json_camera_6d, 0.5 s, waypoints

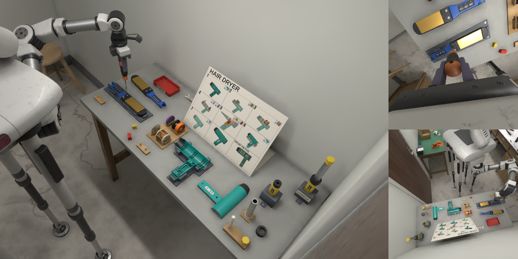R -327 -290 1305, -6 65 75, 52 67 -53, 31. Base. Camera 1021, 7 -66 -75
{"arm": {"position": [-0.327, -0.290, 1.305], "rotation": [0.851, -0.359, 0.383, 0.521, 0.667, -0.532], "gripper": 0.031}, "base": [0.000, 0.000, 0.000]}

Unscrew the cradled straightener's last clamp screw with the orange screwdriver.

{"arm": {"position": [-0.328, -0.289, 1.310], "rotation": [-0.182, -0.746, 0.640, 0.981, -0.092, 0.171], "gripper": 0.021}, "base": [0.000, 0.000, 0.000]}
